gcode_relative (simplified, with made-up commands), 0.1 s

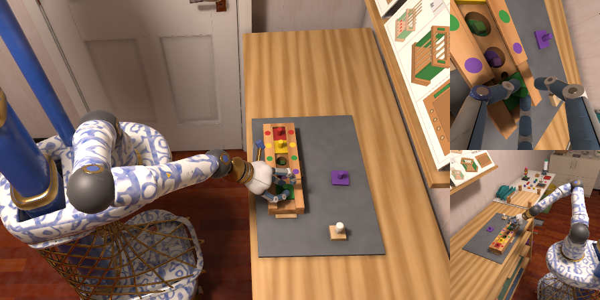R 509 -239 75, 74 -9 -67, 22 -90 37, 23, tips 0 -17 147, 20 12 146, -15 9 148. Base. Camera 203 -817 1093, 14 59 -79, 95 -31 -6

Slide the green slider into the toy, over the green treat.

G91 G1 X0.0 Y0.0 Z0.0 A0.0 B0.0 C0.0 S26.6
M100 (index) -1.5 -0.9 0.0
M100 (middle) -1.0 0.6 0.0
